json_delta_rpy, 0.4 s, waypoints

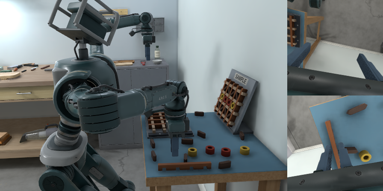R 353 -291 68, 0 1 -100, 2 100 1, 17. L 306 393 281, 0 0 -100, 0 100 0, 110. Base. Camera 235 -1035 491, 3 96 -29, 100 -4 -3

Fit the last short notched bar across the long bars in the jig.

{"right": {"position": {"x": 0.8, "y": -7.0, "z": -19.4}, "rotation": {"roll": -0.2, "pitch": 0.1, "yaw": -0.5}}, "left": {"position": {"x": 0.3, "y": 0.3, "z": -0.6}}, "base": {"forward": 0.0, "left": -0.2, "turn_left": 0.0}}
